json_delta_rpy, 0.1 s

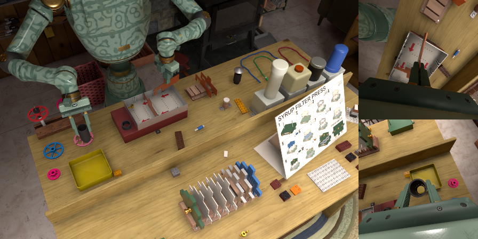R 522 -344 213, 59 -7 -80, -9 -100 2, 39. L 411 81 190, 3 -3 -100, 96 27 2, 2. Base. Camera 1328 -373 1185, -54 31 -78, 48 87 1

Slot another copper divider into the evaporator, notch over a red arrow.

{"right": {"grip": 0.26}, "left": {"position": {"x": 2.9, "y": -22.9, "z": -0.2}, "rotation": {"roll": 0.1, "pitch": 0.2, "yaw": 10.9}, "grip": 0.00}}
